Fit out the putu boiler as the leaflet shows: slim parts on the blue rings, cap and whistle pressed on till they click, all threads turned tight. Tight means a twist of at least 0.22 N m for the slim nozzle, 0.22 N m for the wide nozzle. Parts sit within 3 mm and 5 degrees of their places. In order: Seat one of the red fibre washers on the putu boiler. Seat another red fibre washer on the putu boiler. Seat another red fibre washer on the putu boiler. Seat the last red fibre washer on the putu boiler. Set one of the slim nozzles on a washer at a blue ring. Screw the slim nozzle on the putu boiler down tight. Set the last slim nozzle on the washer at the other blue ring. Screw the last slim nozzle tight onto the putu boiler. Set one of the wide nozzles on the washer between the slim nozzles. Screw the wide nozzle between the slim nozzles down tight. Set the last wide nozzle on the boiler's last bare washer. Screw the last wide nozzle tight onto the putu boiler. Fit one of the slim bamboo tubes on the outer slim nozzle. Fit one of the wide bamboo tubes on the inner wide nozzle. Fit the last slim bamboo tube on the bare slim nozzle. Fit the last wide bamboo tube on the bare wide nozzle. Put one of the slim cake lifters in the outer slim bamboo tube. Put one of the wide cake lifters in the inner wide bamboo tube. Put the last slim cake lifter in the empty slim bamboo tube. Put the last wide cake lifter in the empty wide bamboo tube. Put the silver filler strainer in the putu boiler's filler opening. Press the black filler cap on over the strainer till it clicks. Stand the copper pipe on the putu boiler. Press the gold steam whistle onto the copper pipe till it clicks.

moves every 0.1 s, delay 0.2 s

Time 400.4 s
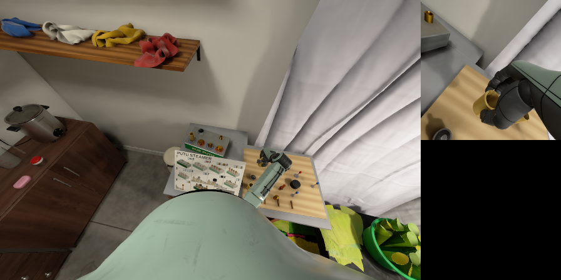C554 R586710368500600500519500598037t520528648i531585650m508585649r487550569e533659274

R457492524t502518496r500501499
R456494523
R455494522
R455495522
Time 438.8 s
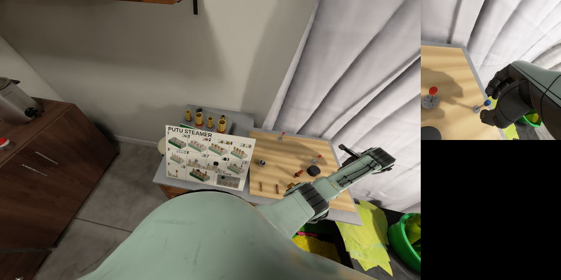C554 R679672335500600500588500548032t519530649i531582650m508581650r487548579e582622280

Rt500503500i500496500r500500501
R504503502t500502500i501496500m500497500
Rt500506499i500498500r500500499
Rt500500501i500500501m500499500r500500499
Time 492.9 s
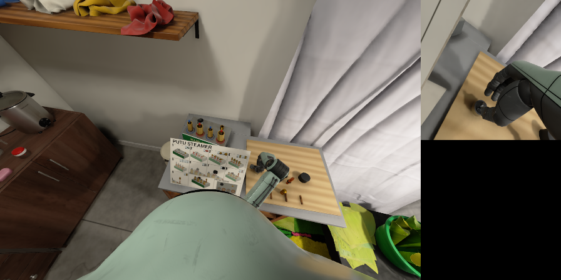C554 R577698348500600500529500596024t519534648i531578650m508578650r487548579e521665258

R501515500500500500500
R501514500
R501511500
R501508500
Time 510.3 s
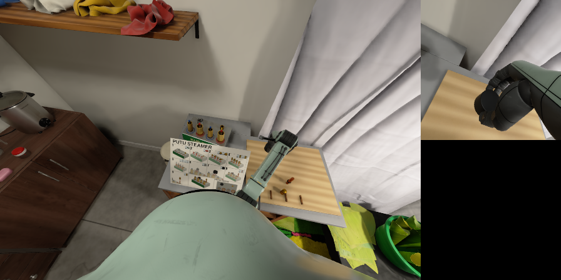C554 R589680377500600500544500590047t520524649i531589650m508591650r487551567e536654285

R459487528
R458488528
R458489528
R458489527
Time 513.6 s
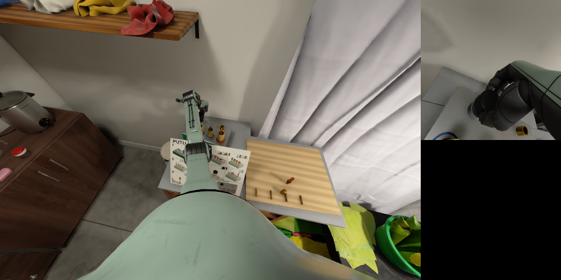C554 R482678438500600500544500590047t520524649i531589650m508591650r487551567e493626325

R501513499501500500500
R501511500
R501509500
R501506500
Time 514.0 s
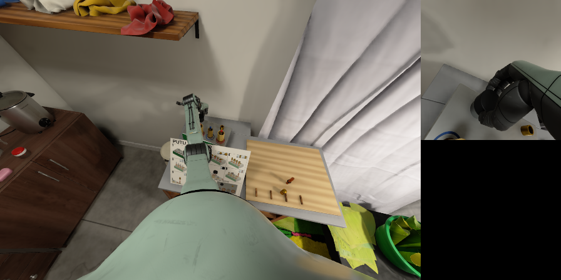C554 R482684438500600500544500590047t521524649i531589650m508590649r487552567e493627324

R502507499
R502509499
R501511499
R501514499
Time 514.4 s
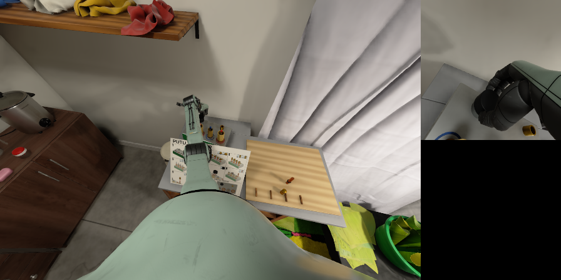C553 R482685439500600501544499590047t521524649i531589650m508590649r487552567e493627325

R502516499
R502519499t503539487
R502521499
R502521498
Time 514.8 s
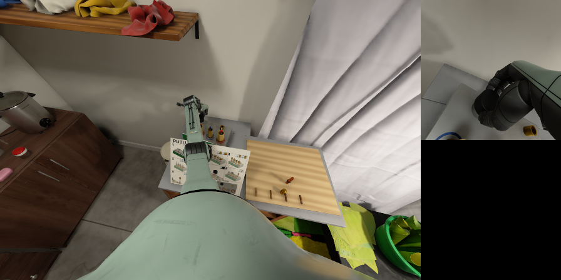C553 R482686439499600501544499590047t521524648i531590650m508590649r487552567e493626326

R502514499
R501512499
hold
hold
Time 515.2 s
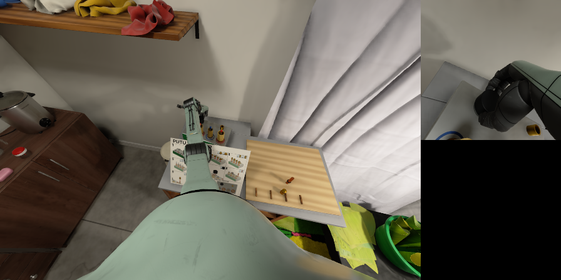C553 R482689439500600502544498590047t520522648i531587649m508588648r487552567e493627325

R501508499
R501505499i498483497m500484496
R501502500
R501499499
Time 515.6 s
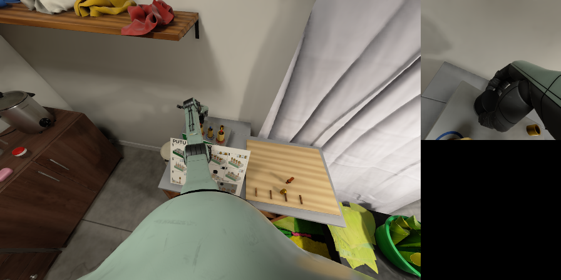C553 R482688438500600502544498590047t520521649i531587649m508588648r487552567e493627324

R501498500
R501497500
hold
hold
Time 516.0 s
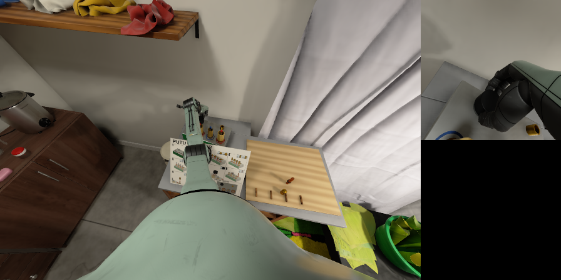C554 R482688438501600502544498590047t520522649i532587650m508588649r487552567e493628323

R501497500498501501500t502522496i499491498m500491498
Rt500501500i500499500m500499500
R501497500499501501500t500499500i500501500m500501500
R501498499499501501500
R501499499499501500500t500501500i500501500m500501500
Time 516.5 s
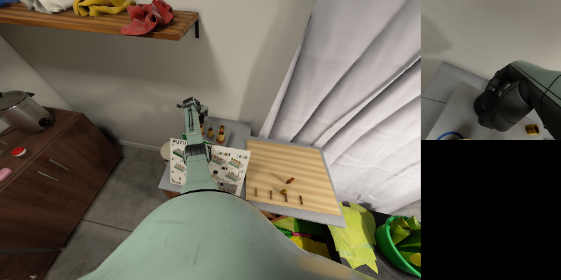C554 R482688438500600501545499589050t519520649i532588650m507589649r487552567e493627323

R502500499499502500500t501500500i500501500m500501500
R502495499t500496500i500505500m500504500r500500501
R502488499t500493499i499510500m500509500r500498505
R506479496t500493499i499510500m500509500r500497508
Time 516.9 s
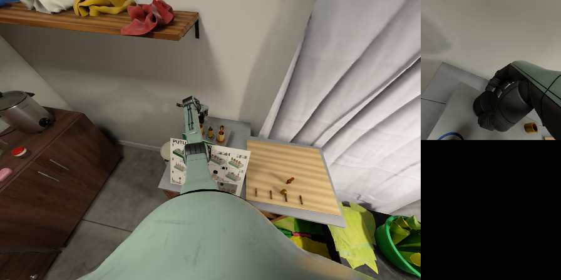C554 R483687438500600501547499588053t520519649i532590650m507591649r487552567e493626324

R512473492t500497500i499505500m501505500r500497508
R520472487r500499506
R528472482499499500500t500502501i500499500m500499501r500500504
R536475478r500500503
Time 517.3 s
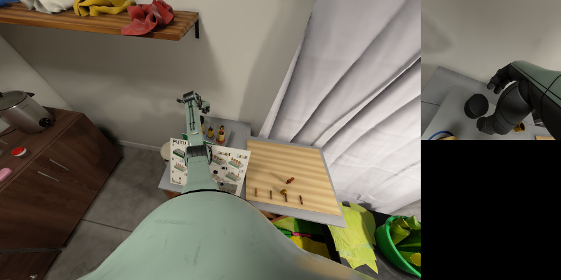C554 R487674435500600501547499588068t519512648i531599650m508600649r487548576e495630321

R540478474t500501500m500499500
R543483471
R545489470
R546495469
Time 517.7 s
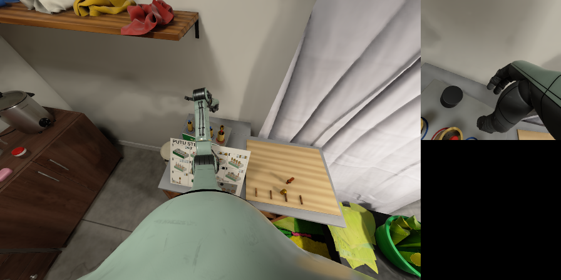C554 R503663423500600501546499589066t519514649i531598650m508598650r487548579e503639314

R547499469
R547503468
R546505468
R545508468
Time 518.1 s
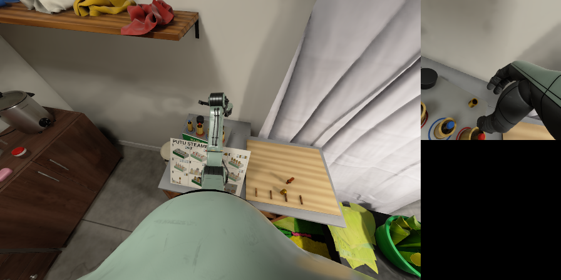C554 R521661411500600501546499589066t519514649i531598650m508598650r487548579e510644308

R544510468
R544513467
R543514468499499500500
R543514468
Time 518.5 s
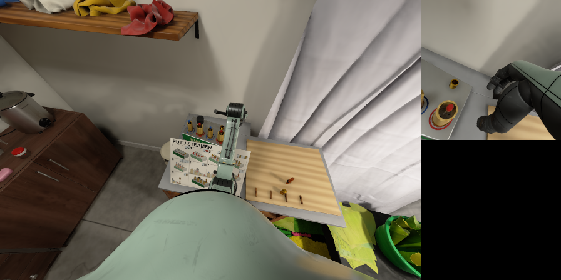C554 R543665395500600501546499589066t519514649i531598650m508598650r487548579e520653294

R543513468
R542513468
R542514467
R542514467
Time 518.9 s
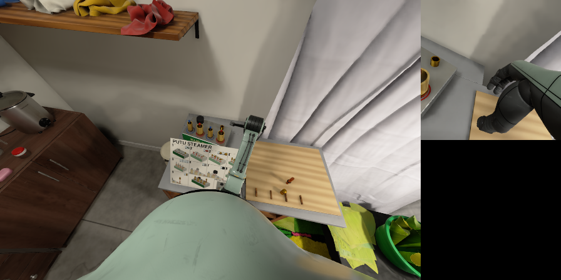C554 R561670380500600501545499589066t519514649i531598650m508598650r487548579e525657284

R541514467
R541513467
R541514466
R541514466
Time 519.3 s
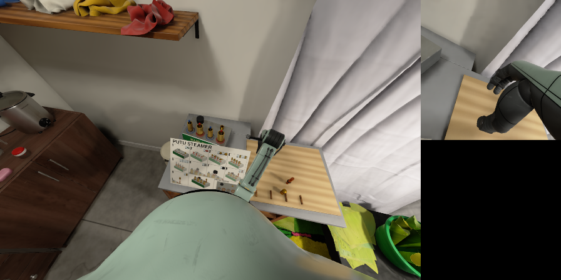C554 R579675365500600501545500589066t519514649i531598650m508598650r487548579e530659275

R541515466
R541515466
R540515466
R540514466
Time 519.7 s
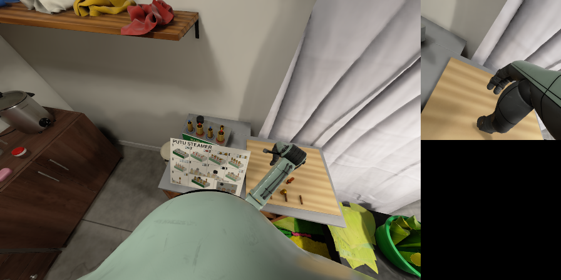C554 R597681350500600501545500589066t519514649i531598650m508598650r487548579e534660269

R539514467
R534513470500499500500
R529511475
R522508483499500499500
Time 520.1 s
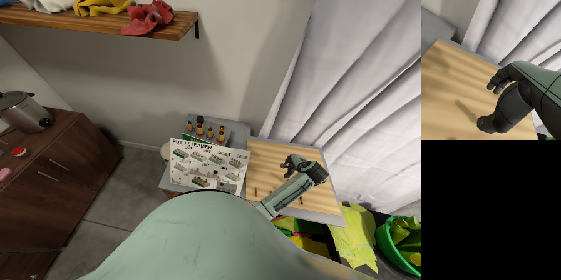C554 R614686335499600501545500589066t519514649i531598650m508598650r487548579e540659264

R515506489
R508504494
hold
hold
